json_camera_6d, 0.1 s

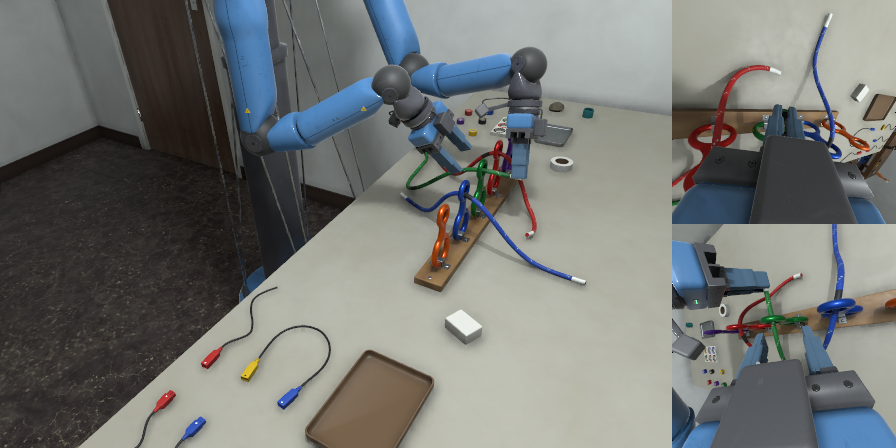R 262 -144 1087, 69 56 45, -43 82 -37, 51. L 395 -110 1099, -2 99 16, -51 13 -85, 8. Base. Camera 1442, -6 -82 -56
{"right": {"position": [0.262, -0.144, 1.087], "rotation": [0.580, -0.062, -0.812, -0.429, 0.824, -0.369], "gripper": 0.051}, "left": {"position": [0.395, -0.110, 1.099], "rotation": [0.858, 0.099, -0.504, -0.513, 0.126, -0.849], "gripper": 0.008}, "base": [0.000, 0.000, 0.000]}

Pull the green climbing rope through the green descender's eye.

{"right": {"position": [0.232, -0.141, 1.035], "rotation": [0.604, -0.148, -0.783, -0.491, 0.704, -0.513], "gripper": 0.067}, "left": {"position": [0.435, -0.102, 1.100], "rotation": [0.868, 0.007, -0.496, -0.483, 0.239, -0.842], "gripper": 0.000}, "base": [0.000, 0.000, 0.000]}
